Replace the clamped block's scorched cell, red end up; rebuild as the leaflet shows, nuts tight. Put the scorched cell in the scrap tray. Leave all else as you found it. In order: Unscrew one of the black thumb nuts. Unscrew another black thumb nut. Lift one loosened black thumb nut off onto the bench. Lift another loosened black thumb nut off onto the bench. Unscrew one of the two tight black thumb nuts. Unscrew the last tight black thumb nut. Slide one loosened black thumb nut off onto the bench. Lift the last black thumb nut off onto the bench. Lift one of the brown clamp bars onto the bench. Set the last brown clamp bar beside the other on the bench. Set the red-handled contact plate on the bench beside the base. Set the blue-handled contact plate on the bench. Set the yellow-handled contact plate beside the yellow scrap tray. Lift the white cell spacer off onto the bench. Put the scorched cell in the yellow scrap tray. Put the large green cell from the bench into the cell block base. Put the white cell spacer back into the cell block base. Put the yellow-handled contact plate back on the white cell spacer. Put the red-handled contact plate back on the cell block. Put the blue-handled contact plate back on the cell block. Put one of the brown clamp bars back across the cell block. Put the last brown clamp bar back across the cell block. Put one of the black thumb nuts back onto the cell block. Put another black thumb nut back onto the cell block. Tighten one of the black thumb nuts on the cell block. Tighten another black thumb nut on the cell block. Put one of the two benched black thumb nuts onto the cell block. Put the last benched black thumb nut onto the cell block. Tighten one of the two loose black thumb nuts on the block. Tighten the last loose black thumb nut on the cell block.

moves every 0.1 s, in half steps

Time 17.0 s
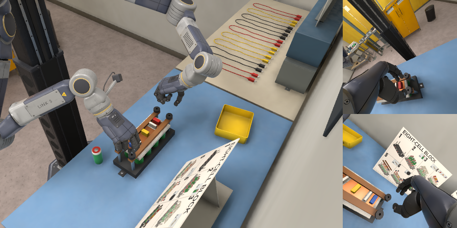C547 R476678381500600500582500442030t515524624i524569625m506569625r490540566l479539559e387659371 L510679431500600500593500463030t515476624i524431625m506431625r490460566l479461559e516621491

R505508504500554500500t500500501i500501500m500501500r500500501l500500501 L498506495501544498500t500500501i500499500m500499500r500500501l500500501e500462455
R505508504500554500500t500498501r500500501 L498508495499544497500t500502501r500500501
R507508505500552500500 L500508496498544499500e493482461
R507510505497548501500 L500510496500542500500
R505512504497546501500 L500512496500540500500
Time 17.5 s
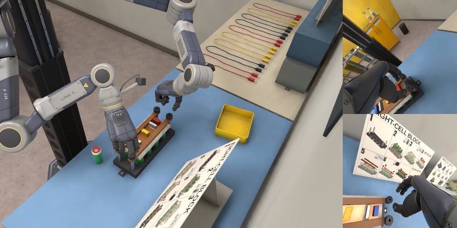C547 R478681382500600500544500410030t515524624i524570625m506570625r490540566l478539560e401662377 L510681429500600499569500428031t515476624i524430625m506430625r490460566l478461560e515614480

R505516504500546500500e543498512 L498516495500538500500
R503522503500540500500 L499520497501532498500
R501524503500532500500 L498522499501526498500
R501516503500518500500 L498516499500516500500
R499506502500506500500 L498508499
